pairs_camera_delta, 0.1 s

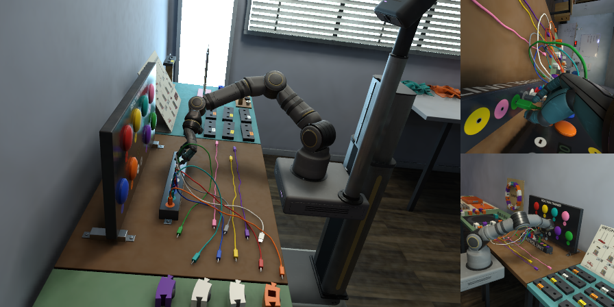R -184 24 1285, -65 76 5, 51 48 -71, 10, tips 13 24 104, 13 55 105, 6 38 59. Base. Camera 734, 12 -87 -48

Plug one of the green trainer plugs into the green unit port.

position x=+2 y=-6 z=-5 rotation rx=-0.3 ry=+0.4 rz=-0.8 grip=+1 thumb thumb_x=+0 thumb_y=-1 thumb_z=+0 index index_x=-1 index_y=+0 index_z=+0 middle middle_x=-1 middle_y=+0 middle_z=+1 | base forward=+0 left=+0 turn_left=+0.0
